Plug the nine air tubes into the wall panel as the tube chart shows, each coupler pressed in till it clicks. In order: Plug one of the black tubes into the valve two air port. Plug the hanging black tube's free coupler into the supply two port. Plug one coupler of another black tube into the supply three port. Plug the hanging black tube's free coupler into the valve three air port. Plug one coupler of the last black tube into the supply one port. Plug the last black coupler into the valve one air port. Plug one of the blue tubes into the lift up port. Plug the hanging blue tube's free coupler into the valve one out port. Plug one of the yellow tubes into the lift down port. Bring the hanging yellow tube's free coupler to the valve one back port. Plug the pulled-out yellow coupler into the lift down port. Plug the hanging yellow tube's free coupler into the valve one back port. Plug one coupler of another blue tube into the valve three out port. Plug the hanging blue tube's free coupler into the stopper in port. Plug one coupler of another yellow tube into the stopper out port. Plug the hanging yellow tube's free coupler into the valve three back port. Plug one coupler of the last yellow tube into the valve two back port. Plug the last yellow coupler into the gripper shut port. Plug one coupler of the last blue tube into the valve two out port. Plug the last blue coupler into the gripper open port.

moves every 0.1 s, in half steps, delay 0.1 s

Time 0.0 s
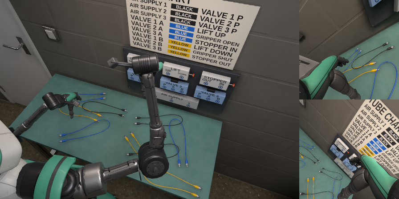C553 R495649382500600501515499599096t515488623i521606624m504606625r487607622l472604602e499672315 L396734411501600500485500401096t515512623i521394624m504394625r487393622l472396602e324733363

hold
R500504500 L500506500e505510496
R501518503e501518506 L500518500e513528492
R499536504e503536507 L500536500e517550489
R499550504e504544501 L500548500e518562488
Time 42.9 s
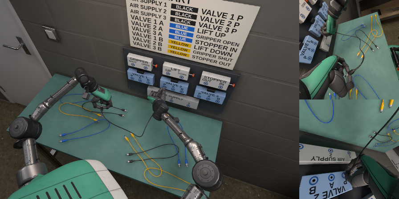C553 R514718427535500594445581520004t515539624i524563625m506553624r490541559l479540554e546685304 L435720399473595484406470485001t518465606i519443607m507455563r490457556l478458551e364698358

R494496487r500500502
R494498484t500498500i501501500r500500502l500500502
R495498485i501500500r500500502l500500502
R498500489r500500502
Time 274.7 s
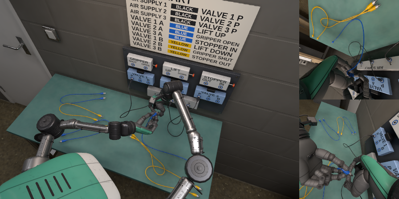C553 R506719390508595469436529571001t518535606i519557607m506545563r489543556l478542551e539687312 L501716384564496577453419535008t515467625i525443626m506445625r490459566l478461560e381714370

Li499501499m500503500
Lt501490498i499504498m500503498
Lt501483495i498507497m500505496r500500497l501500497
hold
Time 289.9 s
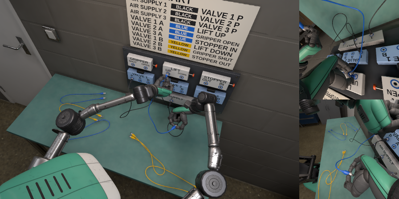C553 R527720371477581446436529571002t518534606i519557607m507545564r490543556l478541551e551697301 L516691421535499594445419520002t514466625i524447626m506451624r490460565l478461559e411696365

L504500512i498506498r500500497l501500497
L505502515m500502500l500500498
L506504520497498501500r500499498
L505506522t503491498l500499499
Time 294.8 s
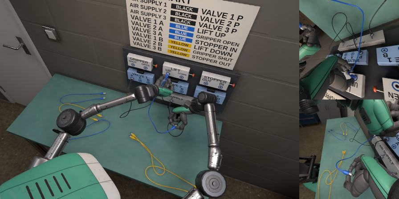C553 R527720371477581446436529571002t519534606i519557607m507545564r490543556l478541551e551697301 L517692422535500594445419521020t515472624i524436626m507437625r490459562l478460555e412696365

Lr500500502
Ll500500502
L499500497
L497500491l501500502
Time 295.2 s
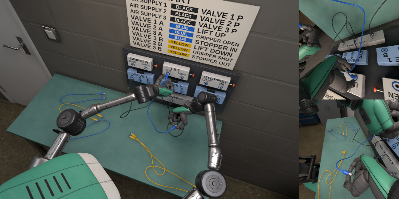C553 R527720371477581446436529571002t519534606i519557607m507545564r490543556l478541551e551697301 L517692422535500594445419521028t515475624i524431625m506432625r490460566l478460557e412696365

L491500477
L486498462
L480498446
R496498502 L473500435500502500500
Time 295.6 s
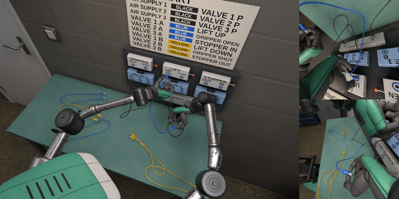C553 R527720371477581446436529571002t519534606i519557607m507545564r490543556l478541551e551697301 L515692418535500594445419521028t515475624i524431625m506432625r490460566l479460559e410696366

R481498514 L457514431500510500500
R464498529e478488526 L439528432500518500500e415522521
R448498543501498498500 L425536432500522500500e401528516
R439494549 L422538430501526498500e399532508
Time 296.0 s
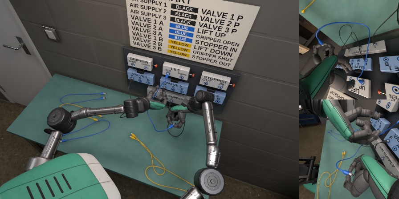C553 R523720374477581446436529571002t519534606i519557607m507545564r490543556l478541551e548696304 L507695403542499591446419524028t515475624i524431625m506432625r490460566l479460559e397699369

R436494551 L421538427501526498500
R439496549 L429542425500528500500
R451496542t500504498i501495498 L458546425500530500500
R463498531t500505498 L492548428500530500500
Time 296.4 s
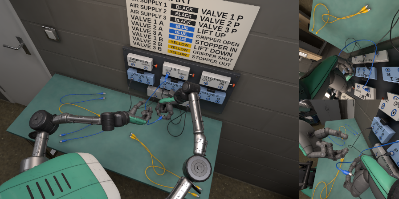C553 R510719385478581446436530571002t519534606i519557607m507545564r490543556l478541551e538694315 L491703387559498581451419533028t515475624i524431625m506432625r490460566l479460559e375706370

R482500517t500504498m500500499 L519542445500524500500
Rt500502499i501496498 L532530466502516501500
L528516480500508500500
Ri500496498m500500501 L514506490500504500500
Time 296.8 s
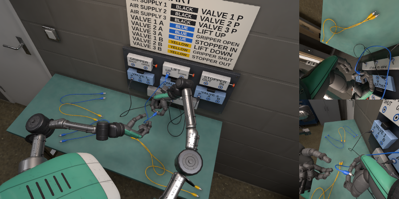C553 R505719389478581446436530571002t519534606i519557607m507545563r490543556l478541551e532694319 L493712375572497570458419541028t515475624i524431625m506432625r490460566l479460559e372711369

R498498499 L503502495
hold
L500500500
hold
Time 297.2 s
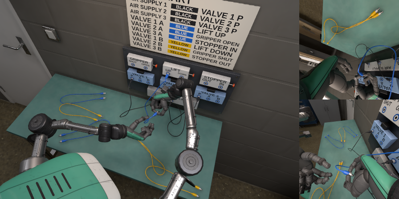C553 R505719389478581446436529571002t519534606i519557607m507545564r490543556l478541551e532694319 L495713374573497569458419541028t515475624i524431625m506432625r490460566l479460559e373712369

L500500500
hold
hold
L516500520501504498500
L533502538502508497500
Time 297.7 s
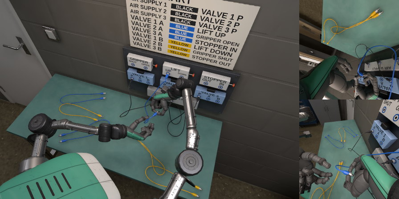C553 R505719389478581446436529571002t519534606i519557607m507545564r490543556l478541551e532694319 L495713374573497568458419541028t515475624i524431625m506432625r490460566l479460559e373712369

R500500500 L533504541
L521506533
L508508524
L499512521
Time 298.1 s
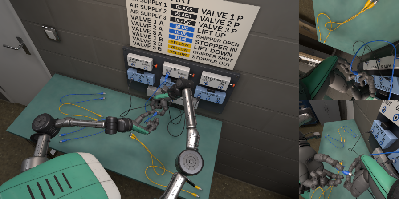C553 R505719389478581446436529571002t519534606i519557608m507545564r490543556l478541551e532694319 L501714383575496566459419542028t515475624i524431625m506432625r490460566l479460559e376713370

L495510516
L493508510
hold
hold
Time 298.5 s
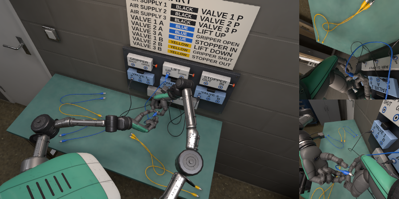C553 R505719389478581446436529571002t519534606i519557608m507545564r490543556l478541551e532694319 L500716386575496566458419542028t515475624i524431625m506432625r490460566l479460559e375714370

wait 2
Lt500498500i500501500m500503500
Lt500496500i500504500m500505500
Lt500496500
Lt500496500i500504500m500505500
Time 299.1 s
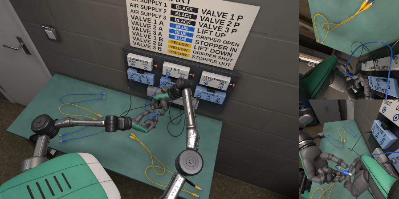C553 R505719389478581446436529571002t519534606i519557608m507545564r490543556l478541551e532694319 L500716385575496566458419542023t515472624i524433625m506435625r490460566l479460559e375714369

Lt500496500i500504500m500505500
Li500504500m500505500
Lt500497500i500504500m500505500
Lt500496500i500504500m500501500
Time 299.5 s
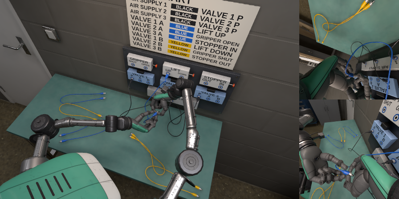C553 R505719389478581446436529571002t519534606i519557607m507545564r490543556l478541551e532694319 L500716385575496566458419542013t515468624i524438625m506441625r490460566l479460559e375714370

Lt500496500i500504500m500499500
Lt500496500i500504500
Lt500496500i500504500
Lt500498500i500499500
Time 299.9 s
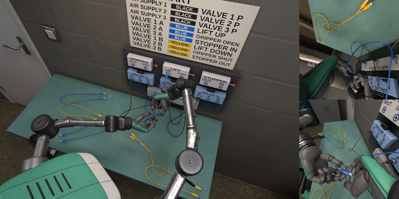C553 R505719389478581446436529571002t519534606i519557607m507545564r490543556l478541551e532694319 L500716385575496566458419542008t515464624i524442625m506440626r490460566l479460559e375714369

Lt500496499i499502499m500504499r500500499
Lt501492497i499504498m500506497r500500497l500500498
Lt501490496i499506498m500507497
Lr500500497l501500497
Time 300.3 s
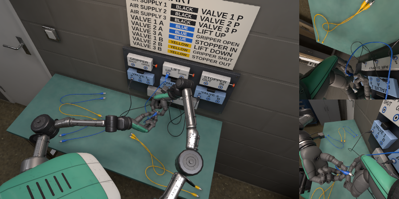C553 R505719389478581446436529571002t519534606i519557608m507545564r490543556l478541551e532694319 L500716385575496566458419542005t515463624i524443625m506441625r490460564l479460558e375714369

Lt501490497i499506499r500500497
Lr500500497l501500498
Li499506498r500500497l500500498
Rt499502499i501497498 Li499505498r500500497l500500498
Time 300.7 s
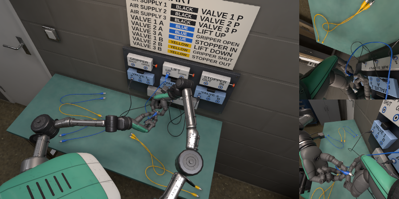C553 R505719389478581446436529571002t519534606i519557608m507545564r490543556l478541551e532694319 L500716385575496566459419542004t515462624i524444626m506441625r490460561l479460555e375714369

Rt500501500i500499500 Lt501491497l500500498
Rt500499500i500501500 Lt501492497i499504498m500505498r500499497l500499498
Rt500498500 Ll500499498
Rt500498500i500502500 Lt500493498
